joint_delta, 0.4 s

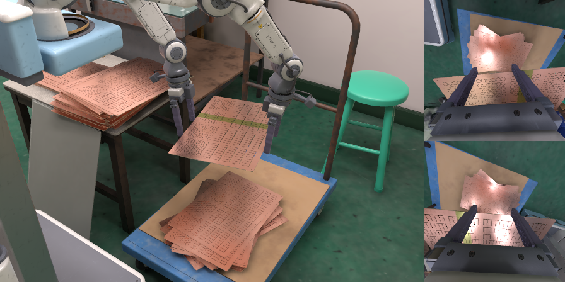R joints 32 95 47 6 42 -140, 725 -443 569, -2 9 -100, -97 -24 0, 80. L joints -42 92 59 11 23 -44, 660 -182 564, 3 -13 -99, 97 24 0, 80. Torso joints 686. Camera -215 -891 1284, 67 47 -57, 57 -82 0

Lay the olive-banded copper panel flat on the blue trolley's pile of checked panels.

R500509493512509493500 L499504489517494481500 T457
